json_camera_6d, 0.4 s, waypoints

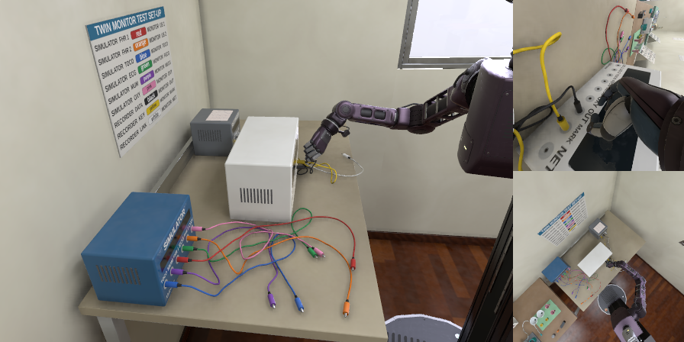R 171 -52 1235, -68 48 55, -15 65 -74, 9, tips 15 24 91, 15 55 92, 5 37 61, -8 34 53, -18 33 48. Base. Camera 666, -4 -87 -49
{"arm": {"position": [0.171, -0.052, 1.235], "rotation": [0.715, 0.592, 0.372, -0.151, 0.651, -0.744], "gripper": 0.009, "thumb": [0.015, 0.024, 0.091], "index": [0.015, 0.055, 0.092], "middle": [0.005, 0.037, 0.061], "ring": [-0.008, 0.034, 0.053], "little": [-0.018, 0.033, 0.048]}, "base": [0.000, 0.000, 0.000]}

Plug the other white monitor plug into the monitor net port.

{"arm": {"position": [0.182, -0.056, 1.244], "rotation": [0.709, 0.617, 0.341, -0.199, 0.639, -0.743], "gripper": 0.012, "thumb": [0.015, 0.022, 0.091], "index": [0.015, 0.057, 0.092], "middle": [0.005, 0.036, 0.062], "ring": [-0.008, 0.034, 0.055], "little": [-0.018, 0.033, 0.049]}, "base": [0.000, 0.000, 0.000]}
